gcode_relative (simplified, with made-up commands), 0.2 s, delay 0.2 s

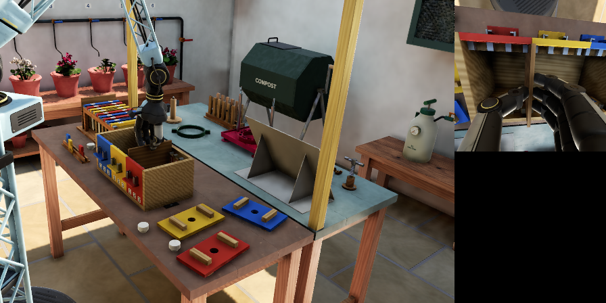R 447 -360 190, 7 10 -99, 60 79 13, 2, tips 0 -13 175, 30 13 178, 0 13 178, -30 12 178. Base. Camera -967 -969 832, 90 20 -40, 25 -97 7

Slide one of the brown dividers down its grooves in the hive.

G91 G1 X0.3 Y-0.1 Z-0.3 A0.0 B0.0 C0.0 S0.0
M100 (thumb) 0.0 -3.6 1.6
M100 (index) 0.0 1.9 0.2
M100 (middle) 0.0 1.9 0.2
M100 (ring) 0.0 2.0 0.3
